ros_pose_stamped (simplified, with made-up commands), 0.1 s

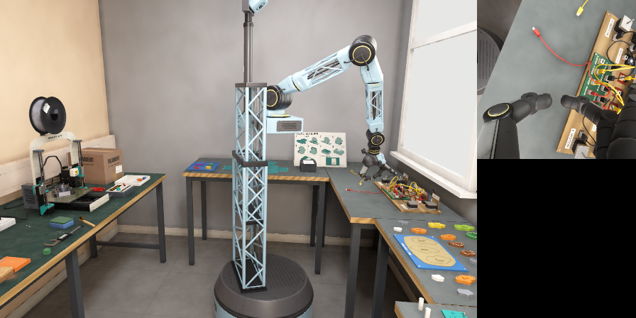R 593 -148 126, 22 30 -93, 97 0 23, 14, tips 0 -20 158, 30 125 157, 0 17 160, -30 125 157. Base. Camera -506 -1774 635, 19 96 -21, 98 -19 0
pose: {position: {x: 0.5934, y: -0.1482, z: 0.1257}, orientation: {x: -0.684, y: -0.705, z: -0.187, w: 0.027}}
gripper: {position: 0.0137}
thumb: {thumb_x: 0.0000, thumb_y: -0.0197, thumb_z: 0.1580}
index: {index_x: 0.0303, index_y: 0.1246, index_z: 0.1570}
middle: {middle_x: 0.0000, middle_y: 0.0173, middle_z: 0.1604}
ring: {ring_x: -0.0303, ring_y: 0.1249, ring_z: 0.1568}
base: {forward: 0.0000, left: 0.0000, turn_left: 0.000}

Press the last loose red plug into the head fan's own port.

pose: {position: {x: 0.5835, y: -0.1331, z: 0.1241}, orientation: {x: -0.778, y: -0.603, z: -0.158, w: 0.075}}
gripper: {position: 0.0138}
thumb: {thumb_x: 0.0000, thumb_y: -0.0200, thumb_z: 0.1581}
index: {index_x: 0.0303, index_y: 0.1252, index_z: 0.1568}
middle: {middle_x: 0.0000, middle_y: 0.0168, middle_z: 0.1603}
ring: {ring_x: -0.0303, ring_y: 0.1250, ring_z: 0.1570}
base: {forward: -0.0001, left: 0.0000, turn_left: 0.000}
